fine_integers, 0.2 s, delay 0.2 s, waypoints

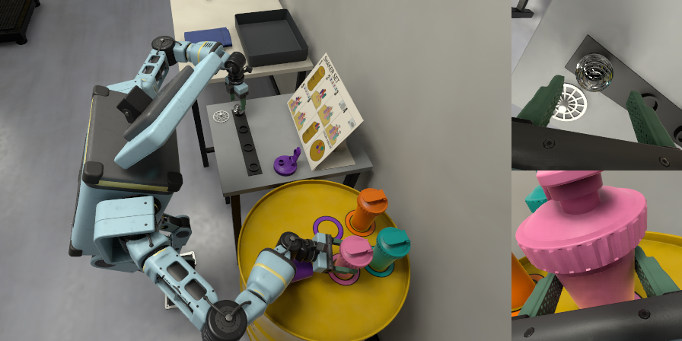R 670 -388 103, 93 -28 -23, -29 -96 -1, 74. L 456 417 79, 1 0 -100, 42 -91 0, 72. Base. Camera 289 -697 1078, 13 58 -80, 98 -21 1
67000,-38829,10311,23025,-3553,18343,7400,45582,41662,7887,30655,6747,86,7244,0,0,0

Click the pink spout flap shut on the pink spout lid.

66977,-38732,10011,22983,-3518,18349,8000,45563,41604,7918,30654,6748,88,7244,-37,-18,-1
